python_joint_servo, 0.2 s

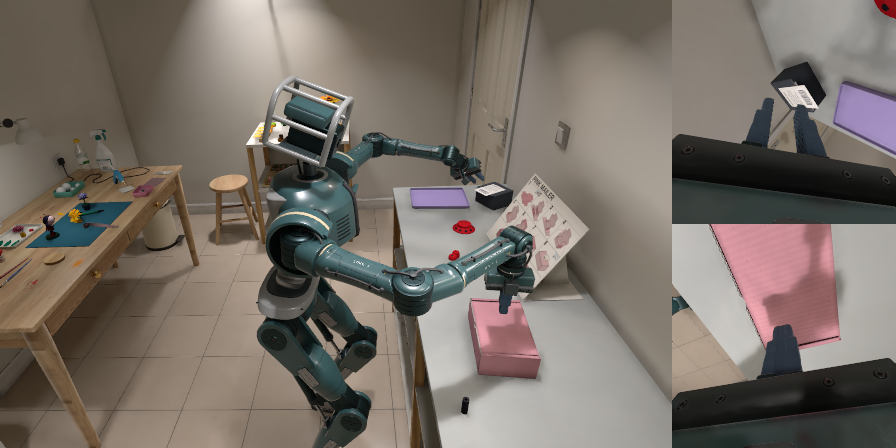R joints 86 26 -80 69 84 -96 -48, 570 -163 162, 0 0 -100, 100 0 0, 0. L joints 95 76 -100 87 48 -57 -74, 565 590 202, 59 48 -65, -81 31 -50, 26. Torso joints 382. Base. Camera 345 -1102 935, -19 85 -49, 98 19 -5
right.servo_j([1.502, 0.461, -1.405, 1.210, 1.466, -1.674, -0.833])
right.gripper.move(0.000)
left.servo_j([1.657, 1.323, -1.738, 1.510, 0.834, -0.999, -1.294])
left.gripper.move(0.026)
torso.move(0.382)
base.move(0.000, 0.000, 0.000)

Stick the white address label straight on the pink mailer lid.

right.servo_j([1.503, 0.460, -1.405, 1.209, 1.465, -1.675, -0.832])
left.servo_j([1.656, 1.324, -1.738, 1.509, 0.835, -0.997, -1.294])
base.move(-0.006, 0.033, -0.012)
